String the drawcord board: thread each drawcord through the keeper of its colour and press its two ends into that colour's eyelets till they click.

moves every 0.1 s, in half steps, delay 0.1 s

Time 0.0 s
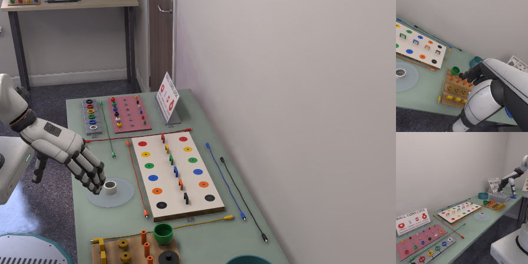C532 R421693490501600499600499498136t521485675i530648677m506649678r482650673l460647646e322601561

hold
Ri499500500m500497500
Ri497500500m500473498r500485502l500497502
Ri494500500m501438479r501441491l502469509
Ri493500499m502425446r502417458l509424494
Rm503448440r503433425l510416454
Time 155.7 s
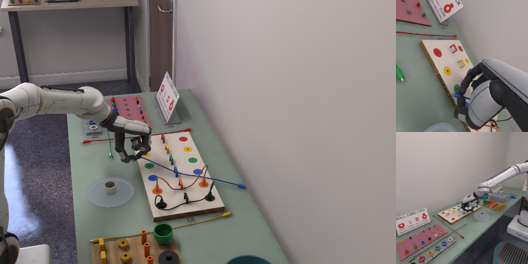C532 R458737574523594474581496558000t525552654i529578656m509564589r485561579l469560572e386638477

R536500471454528472500
R536504471452526471500
R536508471450524472500
R536510471451522477500
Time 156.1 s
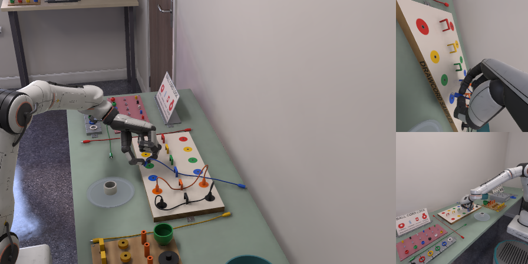C532 R467736566532573440591495542000t525552654i529578656m509564589r485561579l469560572e391647496

R526514476459516483500t505515493
R513516485476508491500
R502512492
R499506496
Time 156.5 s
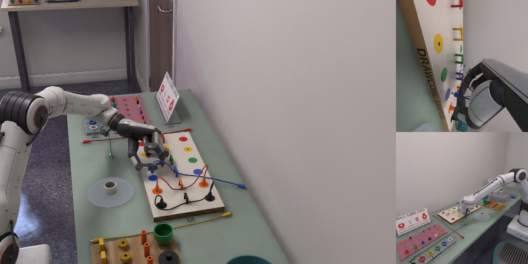C532 R471738562532558425593495535000t526553654i529578657m509564589r485561579l469560572e394654506

hold
hold
hold
hold
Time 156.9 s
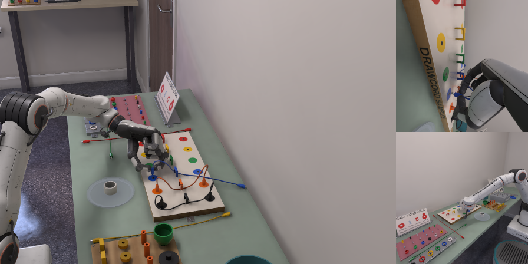C532 R471738562532558425593495535000t526553654i529578657m509564589r485561579l469560572e394654507

hold
hold
hold
hold
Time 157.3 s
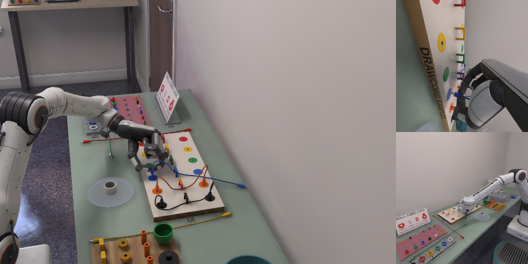C532 R471738562532558425593495535000t526553654i529578657m509564589r485561579l469560572e394654507

hold
hold
hold
hold
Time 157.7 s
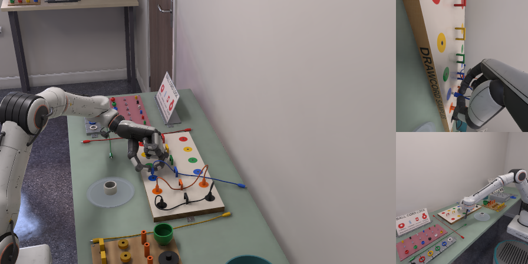C532 R471738562532558425593495535000t526553654i529578657m509564589r485561579l469560572e394654507

hold
hold
hold
hold
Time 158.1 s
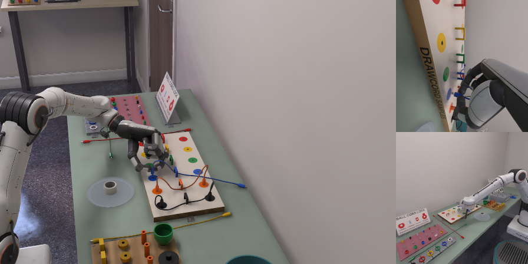C532 R471738562532558425593495535000t526553654i529578657m509564589r485561579l469560572e394654507

R499500498t505514493i499486492
R497502495
R496504493
R498504493i502488494
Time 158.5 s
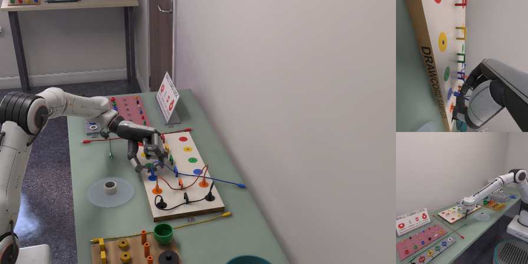C532 R470739562532558425593495535000t528552654i526577656m509564589r485561579l469560572e393654506

R502502494
R504502495500502500500
R504502493
R504502493
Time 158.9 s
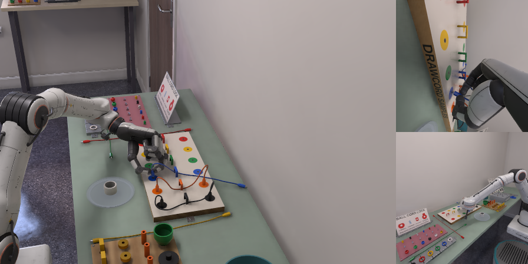C532 R471740561531558424594495535000t529553654i526578657m509564589r485561579l469560572e394654506

R504502493
R504504493
hold
R501504496
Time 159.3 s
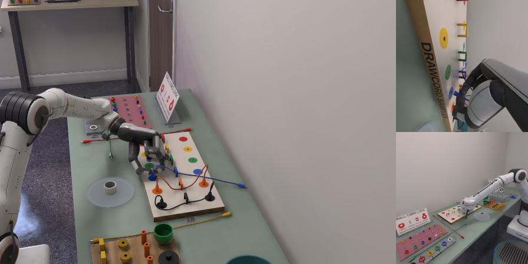C532 R472740560531558425594495535000t528553654i526577656m509564589r485561579l469560572e394654506

R498504499t501514493
R496506501
R496506501
hold
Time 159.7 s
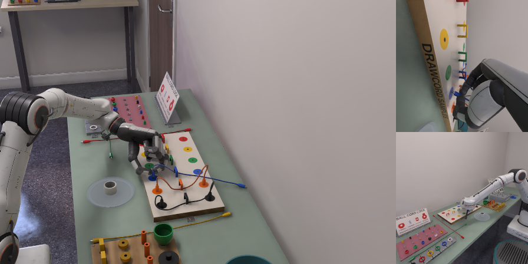C532 R471740561531558425594495535000t527553654i526578657m509564589r485561579l469560572e394654506

R496506499
hold
hold
hold
